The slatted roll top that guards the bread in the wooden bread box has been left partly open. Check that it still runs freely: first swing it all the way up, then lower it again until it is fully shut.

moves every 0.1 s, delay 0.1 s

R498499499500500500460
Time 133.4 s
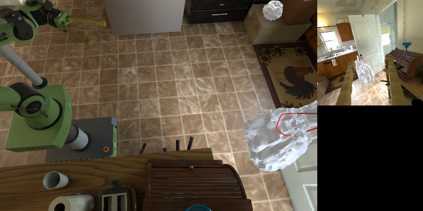C565 R442633390594507467467498406096e295596301

R502502497500501500460
R510506491501504501460
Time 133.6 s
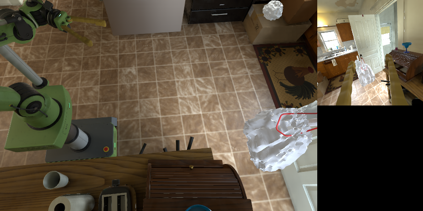C565 R443633390594507467467498406093e295595302

R519511484503507502460
R527516477504509503460
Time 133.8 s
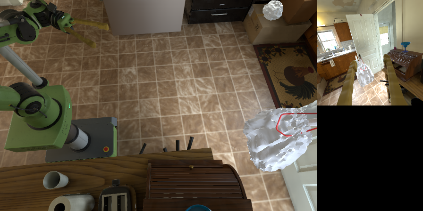C565 R447636386592509462462500407077e294593308

R533519471505511503466
R535520469505512503500
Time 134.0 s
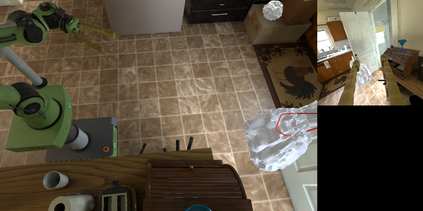C565 R455640380589513456455502411059e296589317

R536521468505512503500
R536522469505512504500
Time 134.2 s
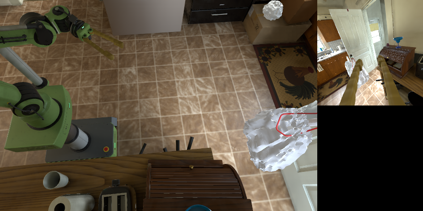C565 R463645374584516449447504415043e300585327

R537522468505512504500
R536521468505512504500
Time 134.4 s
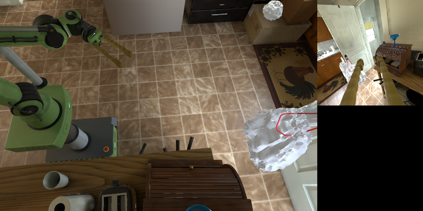C565 R472650367579520442440505420043e307582337

R535522468506513504500
R536522468506513504500
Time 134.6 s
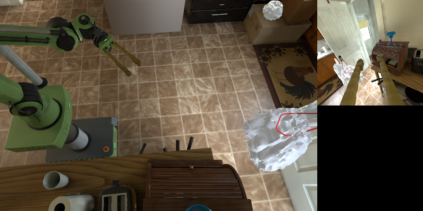C565 R480655360573525436433507426043e316580344

R536522468505513503500
R535522467505512503500
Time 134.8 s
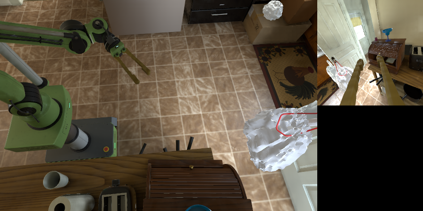C565 R489660353566528430426508433043e327579350

R536523468505512504500
R535523467505513504500
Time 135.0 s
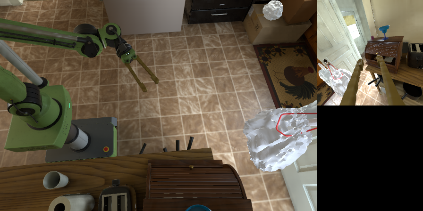C565 R497665346558533426420508441043e338579355

R535523468505512503500
R534523467506512503500
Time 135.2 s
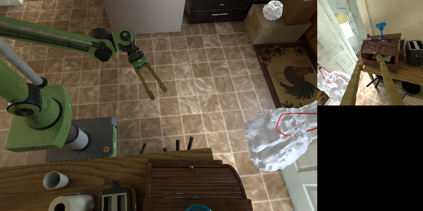C565 R505670339550537422415508448043e350580357

R533523466506512503500
R533524467505512503500
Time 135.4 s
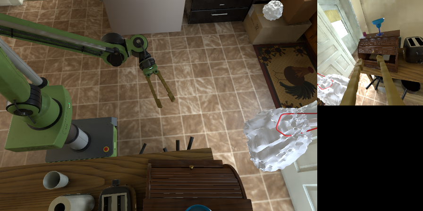C565 R513676331542541419410508457043e361583359

R532524466505512503500
R530524465505512504500
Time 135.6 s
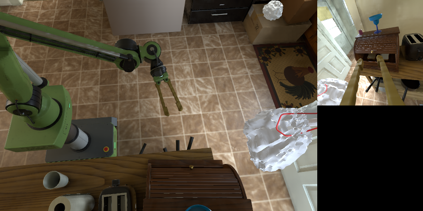C565 R521681324534545417406507466043e373586359

R528525464505512504500
R527526463505512503500
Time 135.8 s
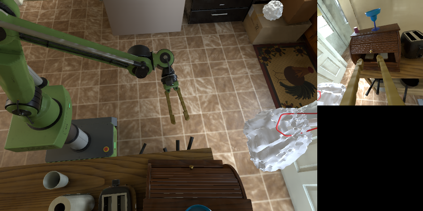C565 R527687316524549416403505475043e384591358

R524525463505511502500
R520525463505511502500
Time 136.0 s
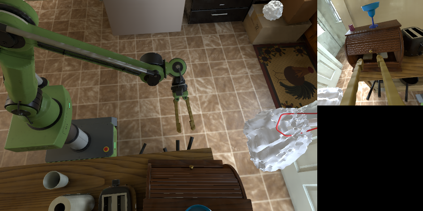C565 R533693307516553416401503484043e394596356

R514522467504510502500
R509519472503508502500
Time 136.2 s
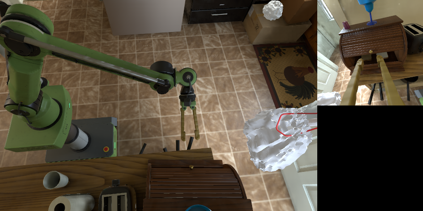C565 R537699300508556417400502492043e402601353

R503514479502505502500
R501509486502503501500
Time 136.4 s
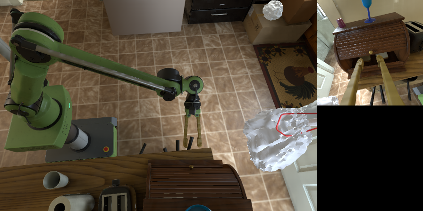C565 R538702295503557418400500496043e406604351

R499505492501502500500
R499501497
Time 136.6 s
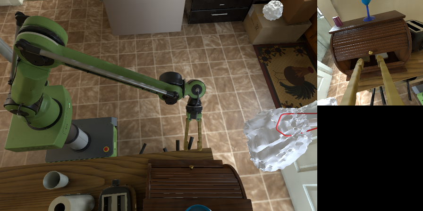C565 R538704293502558418400500498043e408605350

hold
hold
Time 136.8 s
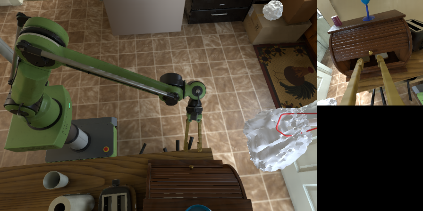C565 R538704293502558418400500498043e408605350

hold
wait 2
R498497499
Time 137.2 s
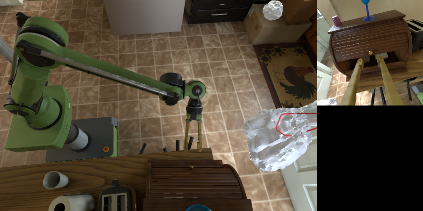C565 R538704293502558418400500498043e408605350

hold
hold
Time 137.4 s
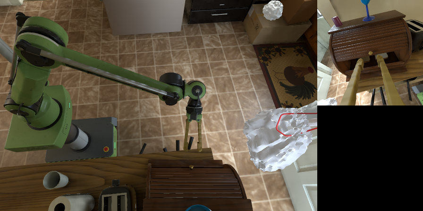C565 R538703293502558418400500498043e407605350

hold
R499502494500501500489
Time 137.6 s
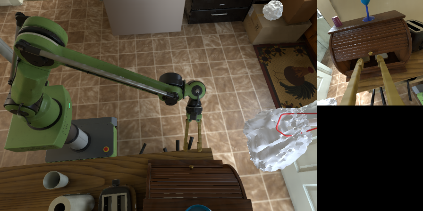C565 R538704293502558418400500498043e407605350

R498505486
R498509479
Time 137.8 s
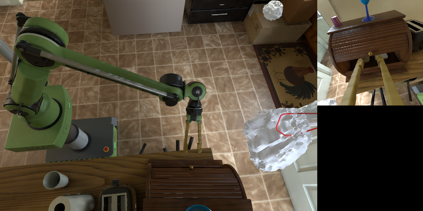C565 R538705290501558418400500499042e408605349

R498511476
R499511476
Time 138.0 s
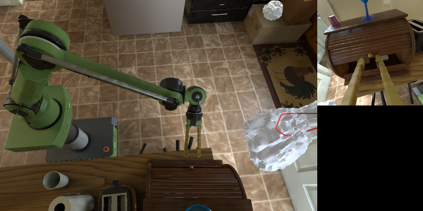C565 R538708285501558418400500499032e409606347

R499510480
R498507485
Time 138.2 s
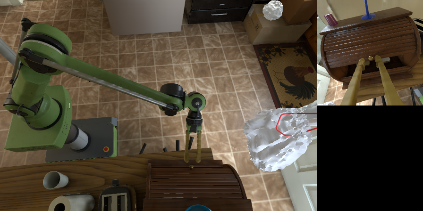C565 R538710280501558418400500499032e411607345

R499506489
R499504493
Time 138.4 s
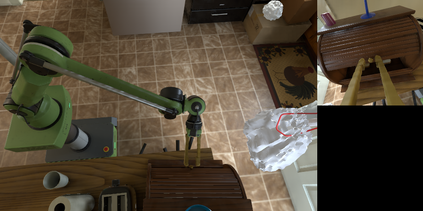C565 R538712278501558418400500499032e411608344

R499502496
R499500498
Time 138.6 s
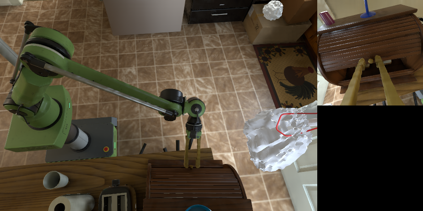C565 R538712277501558418400500499032e412608344

R499499499
R499498500500500500477
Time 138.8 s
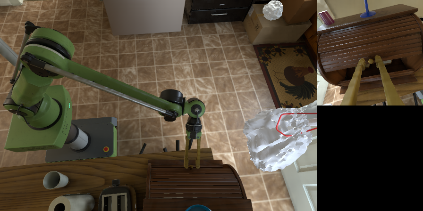C565 R538713277501558418400500499032e412608344

R499499500
R499499500
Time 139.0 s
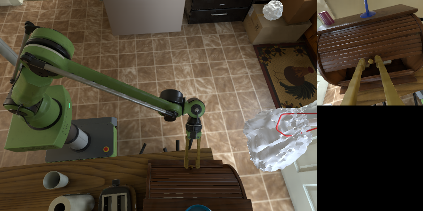C565 R538713277501558418400500499025e412609344

hold
hold
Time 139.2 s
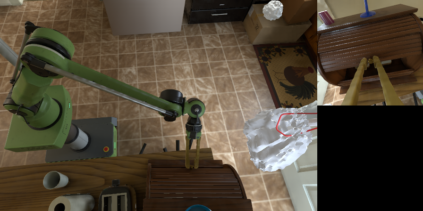C565 R538713277501558418400500499015e412608344

hold
hold
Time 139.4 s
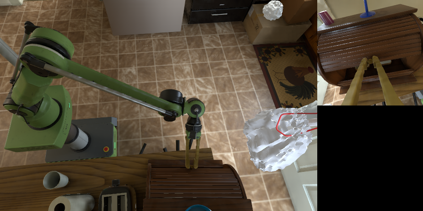C565 R538713277501558418400500499015e412608344

hold
R500495497501500500500
R500491494502500500500
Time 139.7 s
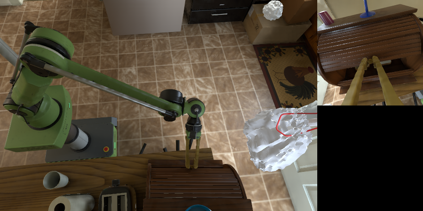C565 R538713277501558418400500499014e411608344

R500488490503500499500
R500485487504500499500
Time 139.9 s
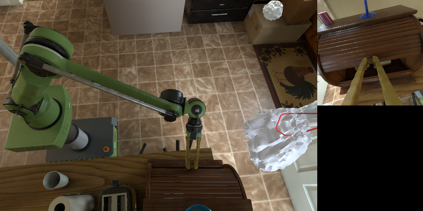C565 R538710275500559420400500499014e410607343

R500482483504500500500
R500482480505500500500
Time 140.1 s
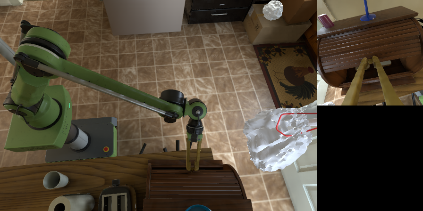C565 R538707273500562422400500499014e408606341

R500482478505499500500
R500483476505499499500
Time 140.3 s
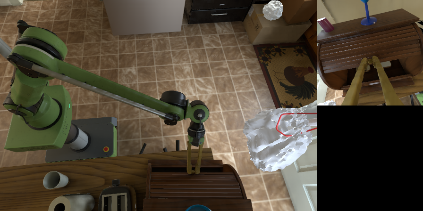C565 R538703268500565424400499500014e406605339

R501485475505500499500
R501487475505500500500
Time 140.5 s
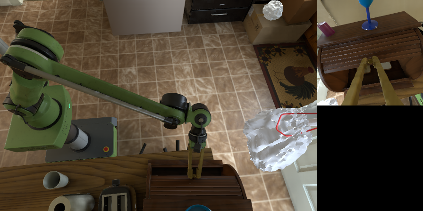C565 R538700264501568427400500499014e405604337

R501489474505500500500
R501491474505500499500
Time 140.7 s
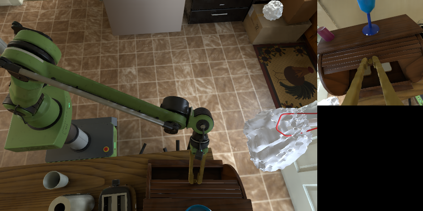C565 R538697259500571430400499499014e404604335

R501493476504500499500
R501496480503499499500
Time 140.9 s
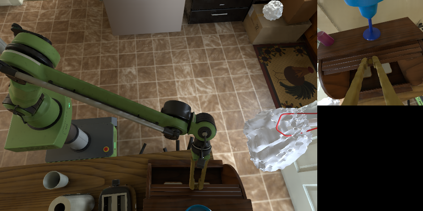C565 R538695253500574433400500500014e404604332

R501498486502499499500
R501499491502500500500
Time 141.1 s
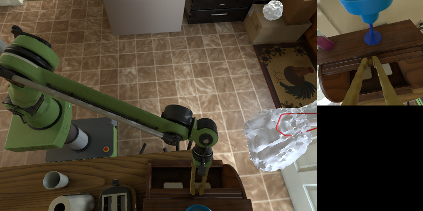C565 R538694250501575434400500499014e404604331

R501501495501500500500
hold
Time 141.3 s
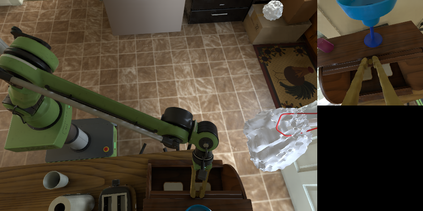C565 R538694249500576436400499500014e404605330

hold
R501503502499500499500
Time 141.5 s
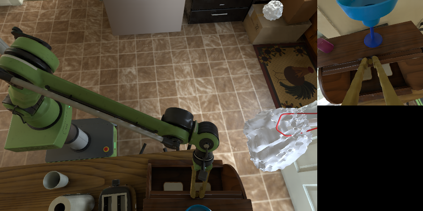C565 R538694249500576435400500499014e404604330

R501504508498500499500
R501507516496499500500
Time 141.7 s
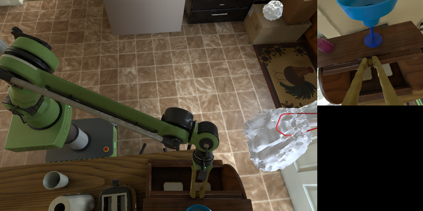C565 R538694250500575434400500500014e404604331

R501510522495499500500
R501513527495500500500
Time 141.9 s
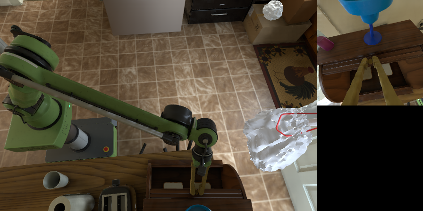C565 R538695254501573431400500499014e404604334

R501517529494500500500
R501520530493500499500
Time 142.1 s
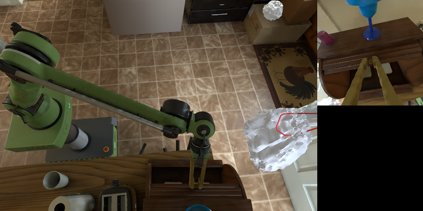C565 R538698260500570428400499499014e405604337

R501522529493500499500
R501524526493500500500
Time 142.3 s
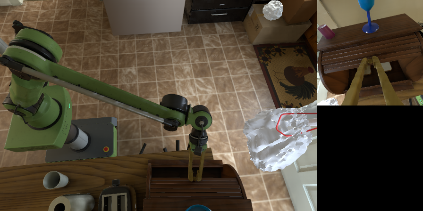C565 R538702267501565424400500499014e407605340

R501527524493500500500
R501529522494500500500
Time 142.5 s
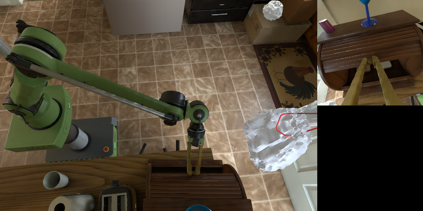C565 R538707273501561421400500499013e410607343

R500530520494500500500
R500532516493500500500
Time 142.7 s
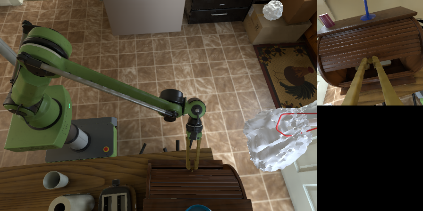C565 R538713278500557418400500499013e413610345

R500533514493500500500
R500533510494500500500
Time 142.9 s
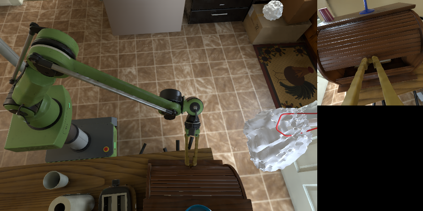C565 R538720282501552414400500499013e418614347

R500531507494500499500
R500526503495500499500
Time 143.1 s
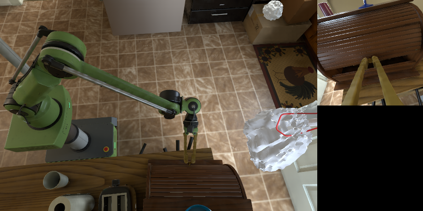C565 R538727284501547412400500499013e422618348

R500520501497500500500
R500514499498500500500
